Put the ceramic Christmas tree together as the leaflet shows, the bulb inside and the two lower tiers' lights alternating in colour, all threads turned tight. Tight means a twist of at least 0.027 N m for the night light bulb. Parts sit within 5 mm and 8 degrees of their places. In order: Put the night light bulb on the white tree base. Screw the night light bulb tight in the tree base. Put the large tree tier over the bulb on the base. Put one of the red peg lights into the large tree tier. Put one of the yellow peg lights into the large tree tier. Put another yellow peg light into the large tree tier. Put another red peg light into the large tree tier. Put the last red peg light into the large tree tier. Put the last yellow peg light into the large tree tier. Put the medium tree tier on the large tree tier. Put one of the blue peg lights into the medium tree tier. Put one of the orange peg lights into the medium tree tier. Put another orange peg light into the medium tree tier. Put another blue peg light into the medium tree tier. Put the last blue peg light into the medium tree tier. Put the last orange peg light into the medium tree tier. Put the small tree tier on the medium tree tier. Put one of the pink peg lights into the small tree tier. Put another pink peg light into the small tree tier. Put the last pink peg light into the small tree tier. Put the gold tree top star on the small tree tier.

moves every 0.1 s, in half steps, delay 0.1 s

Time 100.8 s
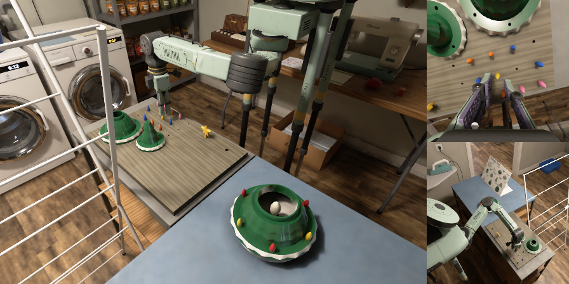C539 R455631463500600500450500586024e525569406

hold
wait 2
R500514500
R500528500
R500532500
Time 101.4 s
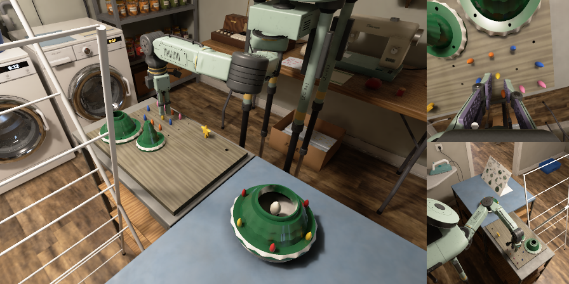C539 R455632463500600500450500586024e525570406

R500526500
R500516500
R500508500500500500482
hold
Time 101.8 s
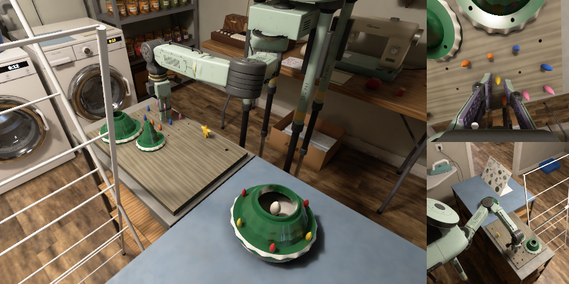C539 R455638463500600500450500586024e524573405

R500502500
hold
hold
R502478500
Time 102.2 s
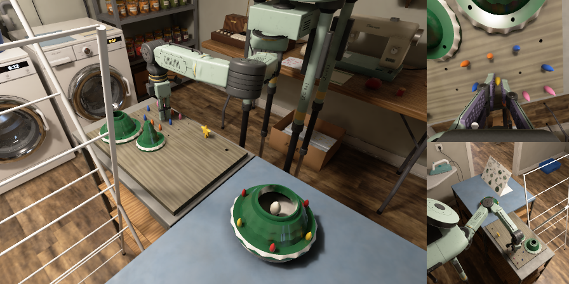C539 R455638463500600500450500586011e524573405

R505454495e512474503
R523438476500494500500e540468496
R547440453500486500500e572470489
R565450434502480498500e596482484
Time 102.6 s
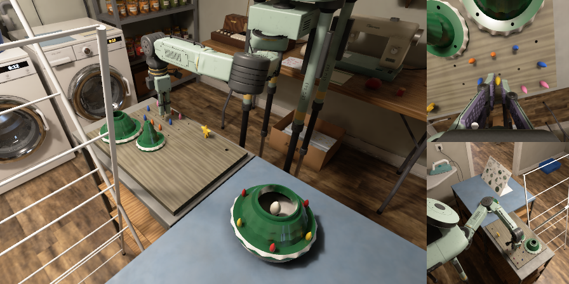C539 R457630461500600500448500586011e528569405

R574456424500476498500e610486485
R578466421500472498500e615492490
R581472419500468498500e615496498
R581478419500464498500e616498504
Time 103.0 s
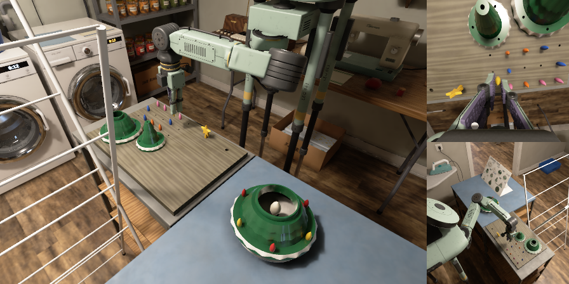C539 R471621447499600500435499576011e550566402

R581480417500462498500e616500513
R581482419498462498500
R583484418498460498500
R581486419500460500500
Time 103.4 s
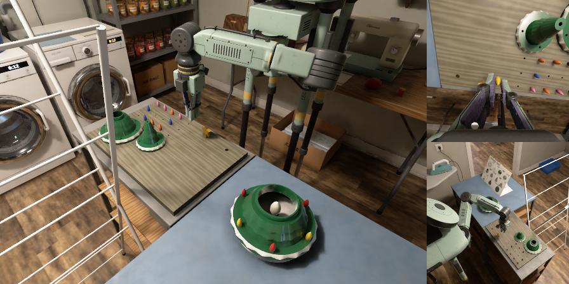C539 R487617430500600500418500557011e573566403

R581490419500460500500e593504534
R579492419498460498500
R581492419498460498500
R579494419500460500500
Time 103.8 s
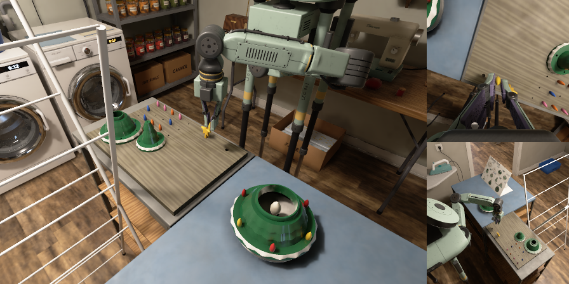C539 R504614413500600500405500531011e593568410

R581496417500462500500e563506538
R583500418498462498500e555502538
R583502418498464498500e548504535
R579506419498468500500e539510529
